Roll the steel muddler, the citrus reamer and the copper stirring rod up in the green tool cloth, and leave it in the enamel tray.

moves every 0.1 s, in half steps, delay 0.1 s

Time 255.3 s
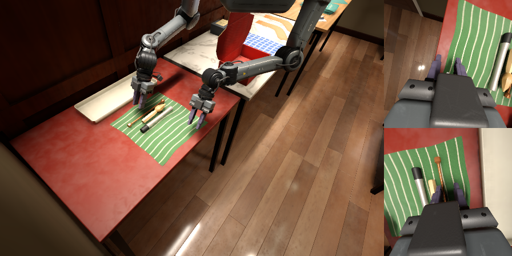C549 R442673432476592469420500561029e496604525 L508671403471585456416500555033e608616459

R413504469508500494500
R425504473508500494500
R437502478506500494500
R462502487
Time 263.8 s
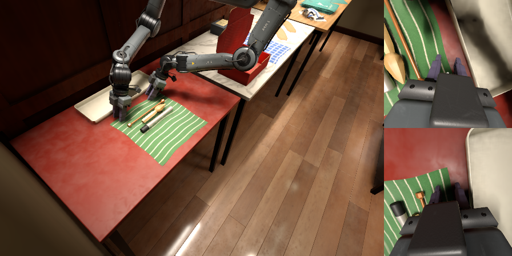C549 R419686423481595475421500561034e448615521 L449686464451585479461500592033e558613449

hold
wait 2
R503504501500500500492 L502506499500500500492
R504504500 L502506496
R508504497500500500483 L505506492502500499483
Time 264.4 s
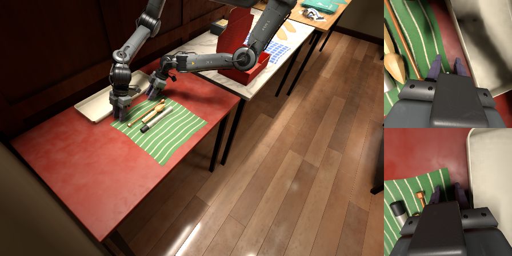C549 R419686423481595475420500560034e448615521 L449686464451585479461500592033e558613449

R510504494 L507504489
R512504493502500499480 L507504493502500499491
R508504497 L506506491500500500500
R508504497501500502495 L505506492500500500495
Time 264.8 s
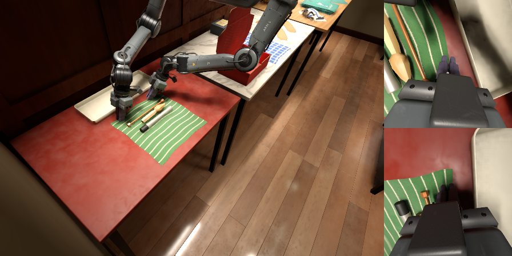C549 R421686422482595475420501560009e449616520 L449686462451585479461500592008e559613448

R510504496 L508506490
R510504496 L507506493
L507506493
hold
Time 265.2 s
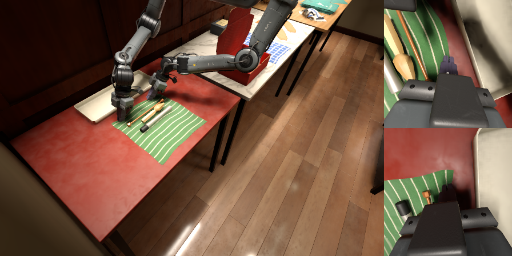C549 R422686421481595475420500560002e449616520 L450686461451584479461500592002e560613447

R504504500
hold
hold
R515482493 L517484494
R527458483 L532460487
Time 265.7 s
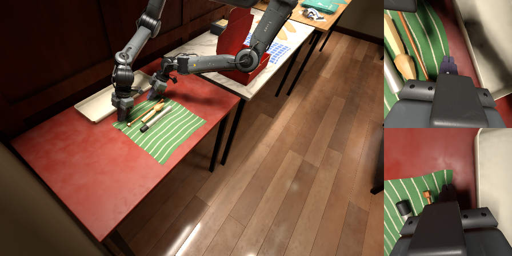C549 R423686421481595476420500560002e449616520 L450685460451585479461500592002e561613447

R544444468 L547444478
R551444461 L556444470
R562462452 L566462459
R569482445 L573484450
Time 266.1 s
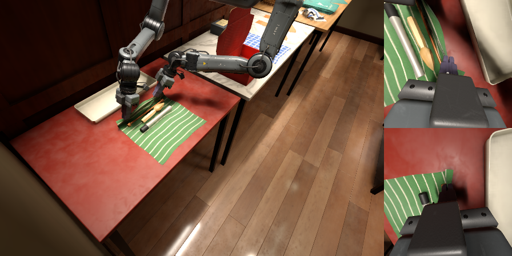C549 R433675414481595476420500560002e454617516 L461674455451585479461500592002e572615441

R571494444 L573498447e577496473
R568502446 L568504450e571494477
R552512456 L557512460e559494485
R542518465 L544520468e543494490
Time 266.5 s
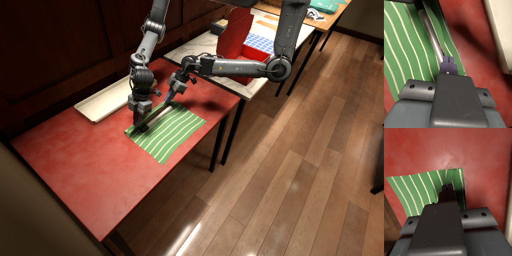C549 R448674403481595476420500560002e456616506 L476674443451585479461500592002e589614435

R534522472 L535524476e532494492
R527524476500500500514 L529526479501500497514
R517516485 L519518488
R503506493497500499500
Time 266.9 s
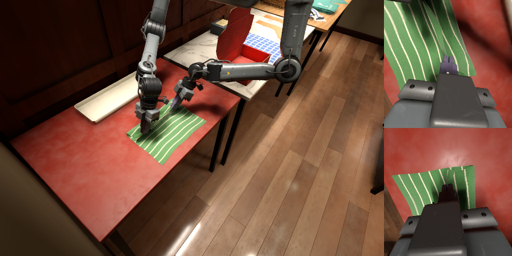C549 R455679397482595476420500560002e457614499 L484679438452585479461501592002e597613433

R497502499 L499502503
hold
hold
L500500500
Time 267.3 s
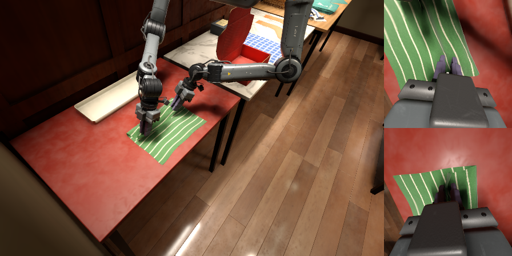C549 R455679397482595475420500560016e457614499 L484679438452585479461500592016e597613433

R498500501
hold
hold
hold
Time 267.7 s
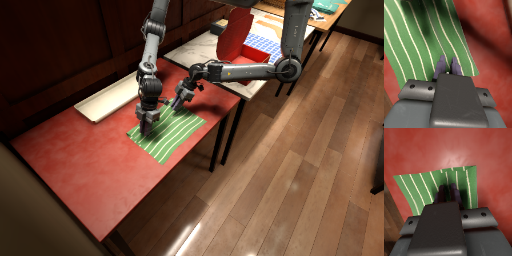C549 R455679397482595475420500560016e457614499 L484679438452585479461500592016e597613433

hold
R518504487 L518504487
R534508474 L534508472
R546514464 L546514464
R546516464 L546516464500500500518
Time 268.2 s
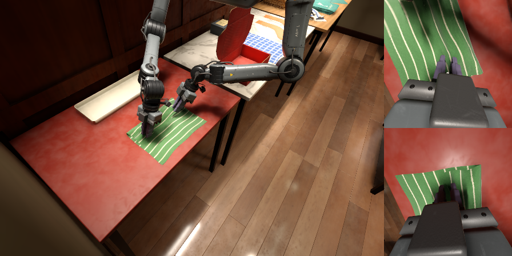C549 R458680394482595475420500560016e459613496 L487680435452585479461500592016e601612432

R551502461 L553502460e552478482
R561486455500500500518 L562484452e561470476
R570484447 L570484442
R567494449 L569496448
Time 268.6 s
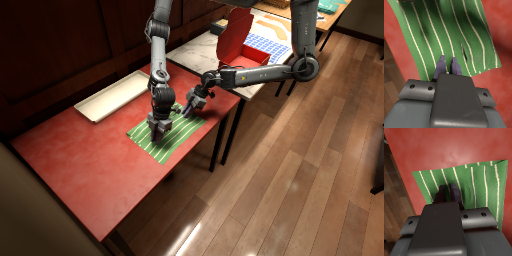C549 R470681386482595475420500561016e464610486 L499680426452585479461500592018e612608429

R551508461 L552510463
R534520474 L532524475
R514530489 L514534489
R505534497 L505534497
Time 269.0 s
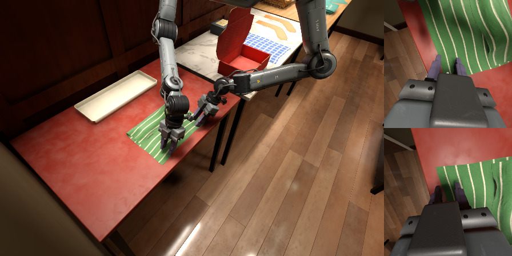C549 R481681377482595475420500561034e473603474 L510681417452585479461500592034e621603427

R500522500 L500522500
L500508500
L503506501500500500500
R499504503
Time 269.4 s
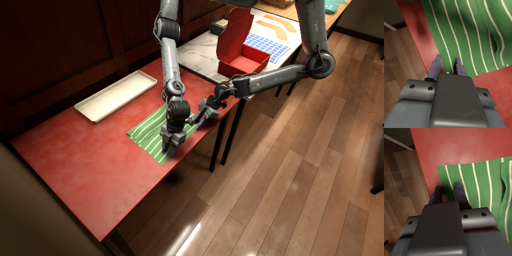C549 R482686376482595475420500560034e475602472 L511686416452585480461500592034e621603428

hold
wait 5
R499504503500500500491 L503506501499500498491
R496504505 L500506504
R494504509500500500483 L500506507499500498483
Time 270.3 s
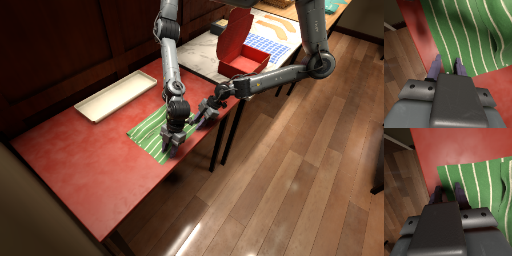C549 R482686376481595475420500560034e475602472 L511686417451585480461500592034e621603428

R492504510 L497506511
R494504509500500500490 L498506508499500498491
R493504507 L499506510
R491504508502500499495 L499506510499500498495
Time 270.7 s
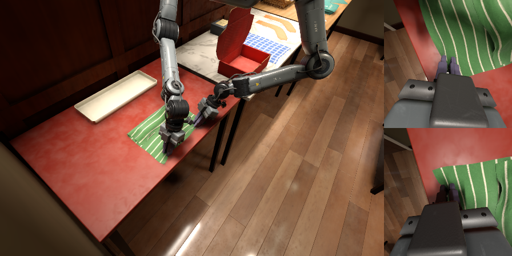C549 R481686377481595475420500561011e474603474 L511686418451585480461500592010e621604428

R489506509502500499495 L497506514
R489506509 L497506514
R492504510500500500500
hold
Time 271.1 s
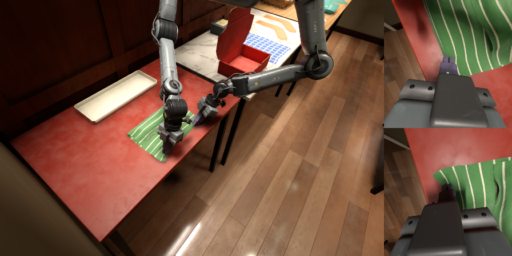C549 R480686378482595475420500560003e472604475 L510686419451585479461501592002e620605429

L500506507502500499500
L501506506
hold
hold
R483482515 L489486516
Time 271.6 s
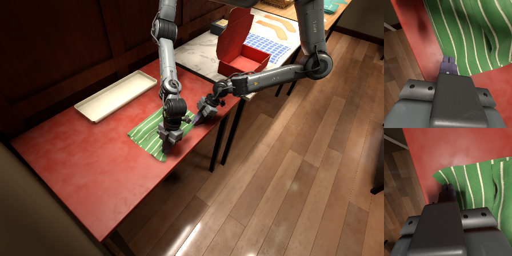C549 R479686378482595475420500560003e472604476 L510686420451585479461501592002e620605429

R468454527 L472464527
R449432536 L453442534
R438424541 L447432533
R427438550 L439438538
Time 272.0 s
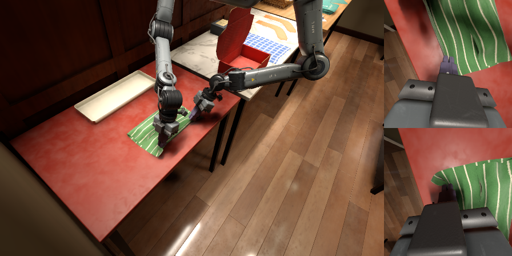C549 R473678383482595476420500560003e466609484 L504679424452585479461500592002e617606429

R419458560499500503500 L431452548503500501500e440524509
R412480567 L423470555
R410494568 L423486558
R417508563 L422500560
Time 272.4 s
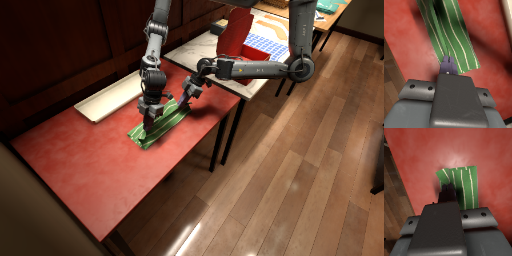C549 R457668395481595475420500560003e460615499 L490668434451585480461499592002e605611432

R428518554 L424506559
R444524542 L435512547
R460528530 L451520538
R470536523 L463528528
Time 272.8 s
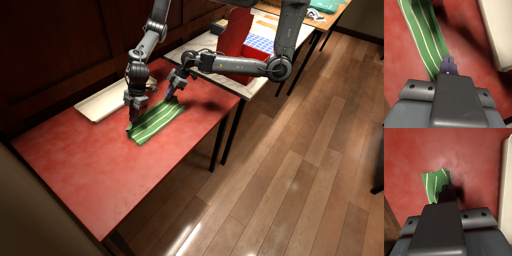C549 R441671408481595475420500560003e458617510 L473669447451585480461499592002e587614435

R472540520 L470530523
R471542521 L473532521
R477538519500500500514 L475536520e464496503
R487524513 L477538519e464496506
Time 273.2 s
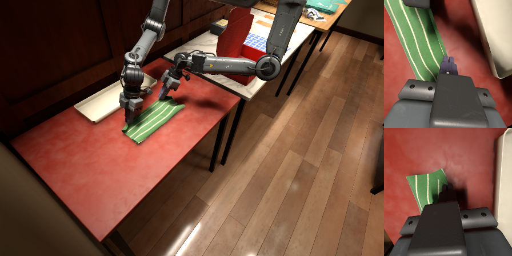C549 R435679412481595475420500560003e455617514 L467674452452585480461499592002e578614437

R495508503 L479534515500500500514e470500512
Re493498497 L489520509e483500511
L497506502e495500503
hold
